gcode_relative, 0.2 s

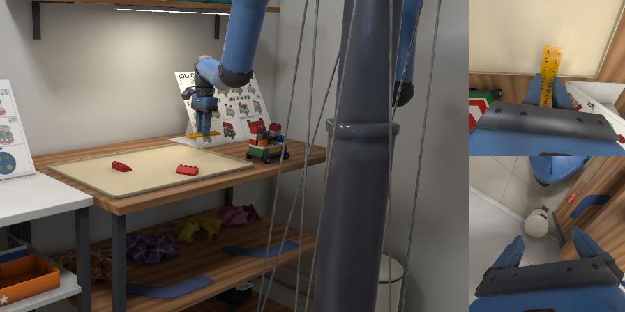R 326 -303 135, 0 0 -100, 34 94 0, 94. L 552 198 86, 1 0 -100, 96 29 1, 24. Base. Camera -1282 786 487, 90 -35 -25, -35 -94 4

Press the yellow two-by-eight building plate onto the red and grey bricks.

T2 G91 G1 X-24.4 Y-48.1 Z28.5 A0.0 B0.2 C1.8 S0.0
